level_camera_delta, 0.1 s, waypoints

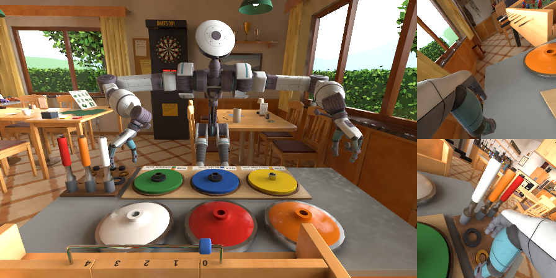R -428 409 933, 0 100 0, -80 0 -59, 84, tips 21 6 154, 30 110 155, 5 110 155. L 619 332 843, 0 100 1, -36 0 93, 35, tips 21 -20 153, 21 -96 155, 8 -54 93. Base. Camera 505, 0 29 96, 100 -1 0

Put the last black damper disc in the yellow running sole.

R486513442500501500501t500500499i500500500m500500500 L500501500500501499501t500500500i500500500m500499500 B500501500
